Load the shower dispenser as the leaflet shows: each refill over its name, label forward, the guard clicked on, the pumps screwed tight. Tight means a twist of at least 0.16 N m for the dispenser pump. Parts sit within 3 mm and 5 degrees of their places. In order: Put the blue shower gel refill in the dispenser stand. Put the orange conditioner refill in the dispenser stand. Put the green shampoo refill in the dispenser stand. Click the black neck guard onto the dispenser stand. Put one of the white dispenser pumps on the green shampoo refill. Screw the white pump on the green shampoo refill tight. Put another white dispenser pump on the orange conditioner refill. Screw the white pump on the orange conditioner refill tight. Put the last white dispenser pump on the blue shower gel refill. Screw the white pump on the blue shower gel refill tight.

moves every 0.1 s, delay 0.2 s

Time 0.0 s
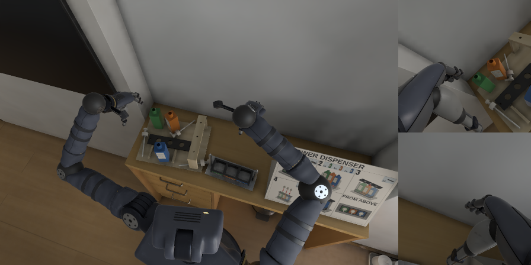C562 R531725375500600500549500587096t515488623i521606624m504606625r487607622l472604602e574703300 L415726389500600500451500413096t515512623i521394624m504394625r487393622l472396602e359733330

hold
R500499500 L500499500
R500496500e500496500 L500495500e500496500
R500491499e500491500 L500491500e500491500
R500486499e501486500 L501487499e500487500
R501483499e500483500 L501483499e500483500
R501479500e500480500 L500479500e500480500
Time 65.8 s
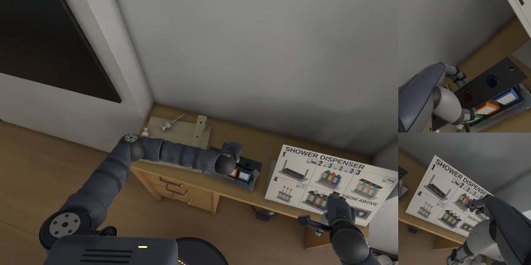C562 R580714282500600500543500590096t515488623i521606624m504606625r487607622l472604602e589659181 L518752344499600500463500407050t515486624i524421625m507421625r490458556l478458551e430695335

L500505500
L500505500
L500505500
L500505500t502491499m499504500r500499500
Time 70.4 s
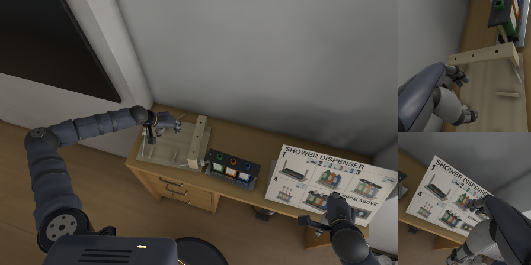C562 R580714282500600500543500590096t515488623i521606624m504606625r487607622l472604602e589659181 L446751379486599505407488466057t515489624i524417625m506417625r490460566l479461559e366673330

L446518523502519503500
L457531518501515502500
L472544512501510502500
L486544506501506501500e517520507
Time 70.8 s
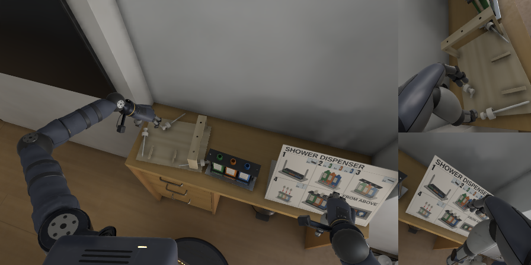C562 R580714282500600500543500590096t515488623i521606624m504606625r487607622l472604602e589659181 L422755391484598511401484494057t515489624i524417625m506417625r490460566l479461559e363675327

L495533502e513515505
L499518501
hold
hold
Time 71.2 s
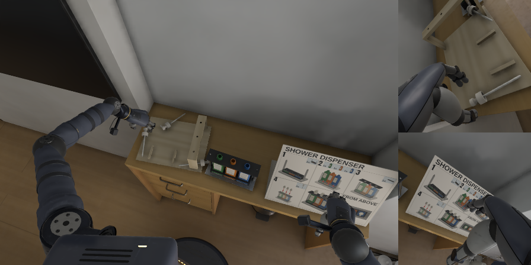C562 R580714282500600500543500590096t515488623i521606624m504606625r487607622l472604602e589659181 L414772394484598513401484504057t515489624i524417625m506417625r490460566l479461559e369683329

hold
L498501500500501497500
L497503500501502492500
L496508499501502490500
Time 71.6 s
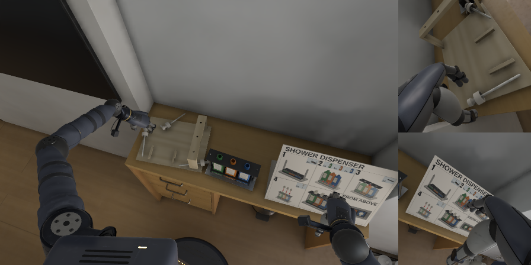C562 R580714282500600500543500590096t515488623i521606624m504606625r487607622l472604602e589659181 L414773394484598513401484504057t515489624i524417625m506417625r490460566l479461559e370684329

L495512499501502490500
L497517500501502493500
L499520502
L501520502500501499500
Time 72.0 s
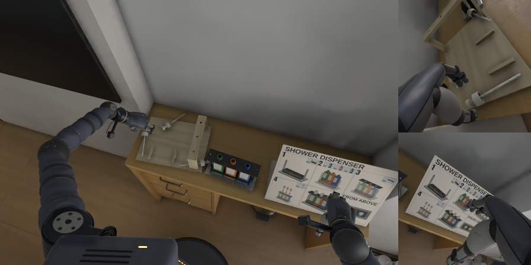C562 R580714282500600500543500590096t515488623i521606624m504606625r487607622l472604602e589659181 L413776394497599514400496506057t515489624i524417625m506417625r490460566l479461559e370689327

L500519501
L500514501
L500509500
L500504500
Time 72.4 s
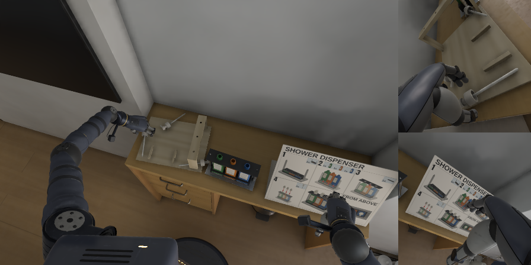C562 R580714282500600500543500590096t515488623i521606624m504606625r487607622l472604602e589659181 L413785395501599515400500508057t515489624i524417625m506417625r490460566l479461559e376696328

hold
hold
hold
L500500500
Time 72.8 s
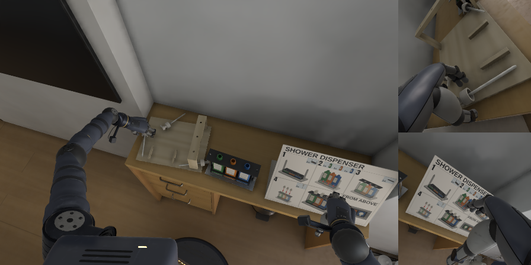C562 R580714282500600500543500590096t515488623i521606624m504606625r487607622l472604602e589659181 L413787395501599515400499508057t515489624i524417625m506417625r490460566l479461559e379697328

Lt500496500i500504500m500504500
L500500500500499499500t500495500i500505500m500505500
L499500500500498499500t500495500i500505500m500505500
L499500500t500496500i500505500m500505500
L500500500500500500500t500496500i500505500m500505500
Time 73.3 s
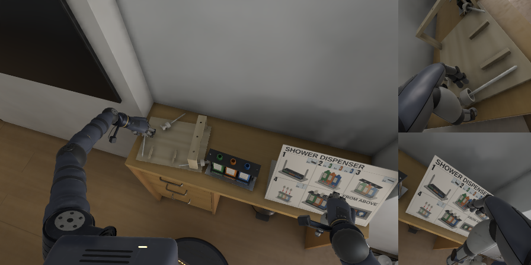C562 R580714282500600500543500590096t515488623i521606624m504606625r487607622l472604602e589659181 L413787395501599515400500507049t515485624i524421625m506421625r490460566l479461559e379698328

Lt500496500i500505500m500505500
Lt500496500i500505500m500505500
Lt500496500i500505500m500505500
Lt500496500i500505500m500505500
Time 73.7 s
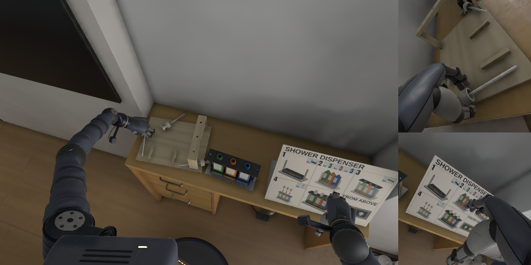C562 R580714282500600500543500590096t515488623i521606624m504606625r487607622l472604602e589659181 L412787395501599515400500506038t515481624i524427625m506428625r490460566l479461559e379698328

Lt500496500i500505500m500505500
Lt500496500i500505500m500505500
Lt499500500i500505500m500502500
Lt500496499i499501499
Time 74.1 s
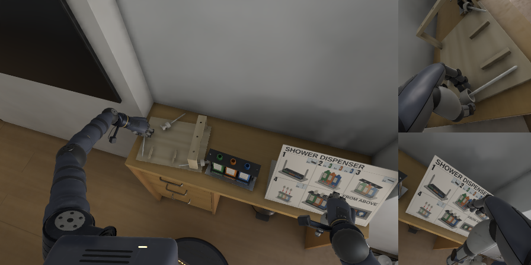C562 R580714282500600500543500590096t515488623i521606624m504606625r487607622l472604602e589659181 L412787395501599515400500506028t515477625i524433625m506433625r490460566l479461559e379698328

Lt500490498i499503499m500503499r500500498l500500498
Lt501484496i499505498m500506497r500500497
L500498500i499506498r500500497l501500497
L500492500t501485496i499508498m499508497r500500497
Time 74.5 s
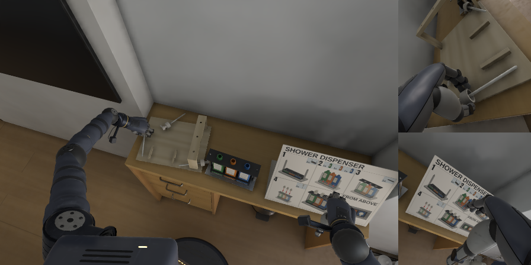C562 R580714282500600500543500590096t515488623i521606624m504606625r487607622l472604602e589659181 L412787395501599515400500506027t515476624i524434625m506434626r490460565l479461558e379698328

L500482500t501486497r500500497l501500498
L500466500r500500497l500500498e476476498
L500453500m500507498r500500497l500500498e471468497
L502444497505503499500e465465491
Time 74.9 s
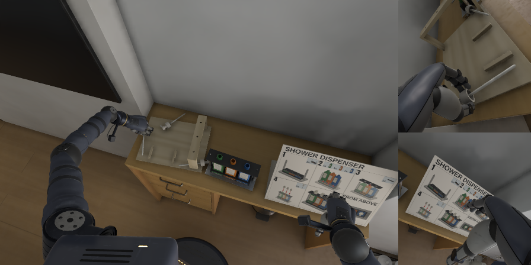C562 R580714282500600500543500590096t515488623i521606624m504606625r487607622l472604602e589659181 L413782395501599515400500507025t515475624i524435625m506435625r490460561l479461555e375695327

L508442494510505499500r500499497l500499498
L519446488514507498500
L532454482517508498500
L543466476520509497500t501485496r500499499l500499499
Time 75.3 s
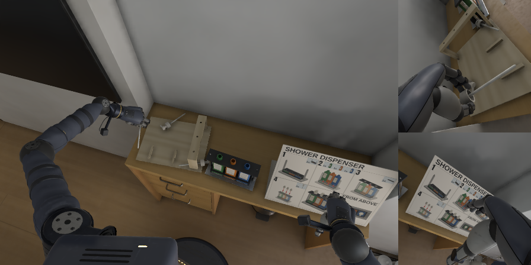C562 R580714282500600500543500590096t515488623i521606624m504606625r487607622l472604602e589659181 L415758394503597525401500511025t515475624i524435625m506435625r490459558l479460553e361681324

L550476474521510496500
L552483472522511494500e493493494
L551485473523511494500r499499499l500499499e498497498
L544488476520509494500e500500500
